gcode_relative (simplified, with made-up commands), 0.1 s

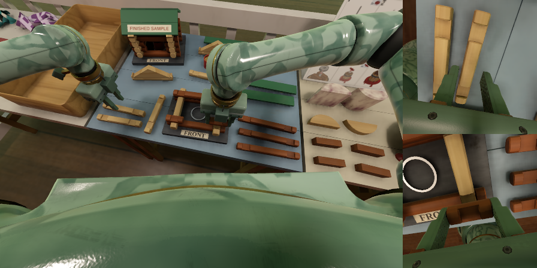R 344 -63 923, 0 0 -100, -18 -98 0, 59. L 443 296 903, 0 -1 -100, 96 -27 0, 33. Base. Camera 134 -1 1323, 39 -1 -92, -3 -100 0

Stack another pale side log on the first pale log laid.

T1 G91 G1 X0.0 Y1.1 Z-5.9 A0.5 B0.0 C0.0 S49.0
T2 G91 G1 X-0.1 Y-1.1 Z-11.1 A0.5 B0.0 C0.1 S32.8
